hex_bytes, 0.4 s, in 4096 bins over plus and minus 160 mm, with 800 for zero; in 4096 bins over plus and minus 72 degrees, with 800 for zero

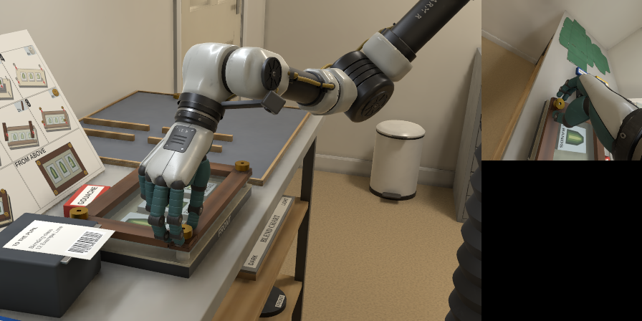R -67 367 709, -1 100 1, -45 1 -89, 31, tips 15 24 124, 24 70 125, 6 70 125, -10 41 66, -22 40 58. Base. Camera 434, 1 35 94, 100 -3 0

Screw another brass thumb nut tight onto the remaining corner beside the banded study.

7FB8077FF8107FF3ADAC18008008008008008008008008008008008007FB7F380A800800800
